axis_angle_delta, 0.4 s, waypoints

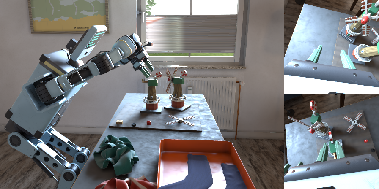R 634 58 282, 57 -4 -82, -5 -100 1, 24. L 594 269 202, 64 -4 -76, -5 -100 0, 60. Base. Camera 730 -1661 573, -9 96 -26, 100 9 -1

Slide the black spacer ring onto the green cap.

right position: 0.0 -0.1 3.3
left position: 0.0 0.0 0.0
base: 0.0 0.0 0.0
